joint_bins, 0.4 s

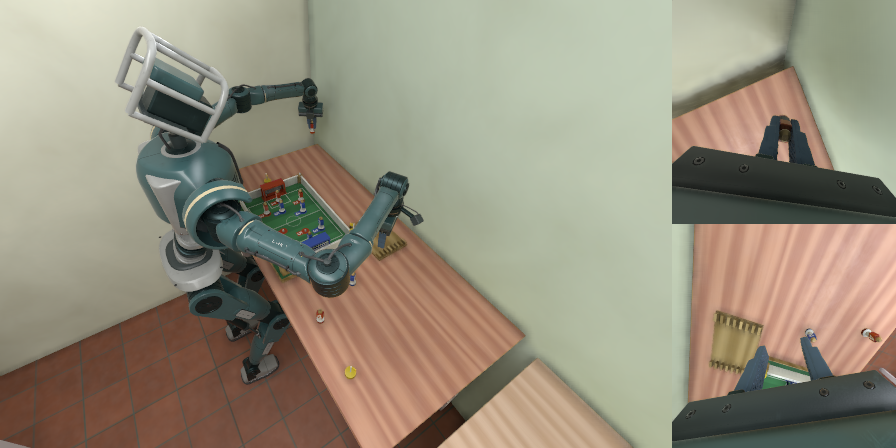R joints 90 67 -81 95 -89 99 -96, 460 -389 207, 0 0 -100, -84 -54 0, 46. L joints 94 33 -98 43 84 -82 64, 648 397 172, 14 20 -97, 81 -59 0, 14. Torso joints 391. Base. Camera -18 -841 925, 38 58 -72, 84 -54 1

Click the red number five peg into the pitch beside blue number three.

128 129 128 129 128 128 128 107 128 129 128 130 128 128 129 0 128 115 113 128
